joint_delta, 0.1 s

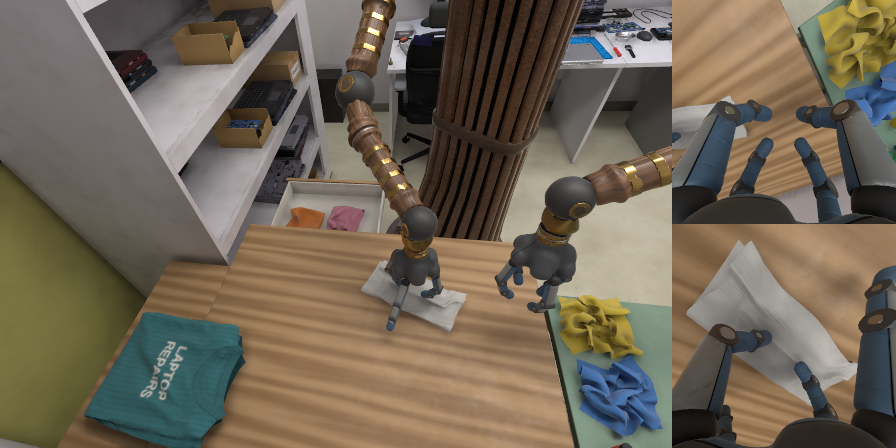R joints -13 51 -83 55 53 -73 -35, 570 239 815, 0 0 -100, -28 96 0, 54, tips 0 -37 179, 140 0 163, 0 37 179, -146 0 157. L joints 90 78 -128 120 49 -63 6, 445 479 927, 12 7 -99, -76 64 -5, 55, tips 0 37 179, 37 0 179, 0 -37 179, -37 0 179. Torso joints 544. Base. Camera 1010 542 1699, -38 -55 -74, -74 66 -11

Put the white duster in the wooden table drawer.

R498498500496499503499501t500500500i506500494m500500500r500500500 L500500500500500500500501i500500500m500500500r500500500 B500500500
